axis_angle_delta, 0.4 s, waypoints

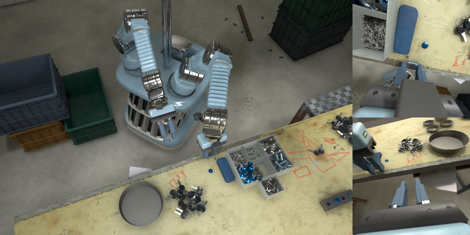R 500 343 41, 51 64 -57, 78 -62 0, 24. L 467 500 23, 4 6 -100, 80 -59 0, 27. Camera 942 622 1028, -46 -26 -85, -51 86 1

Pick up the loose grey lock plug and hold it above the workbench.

right position: 0.6 0.8 -0.8
left position: 3.7 -3.1 0.0; rotation: 0.00 0.00 1.00 27.5; gripper: 2.5
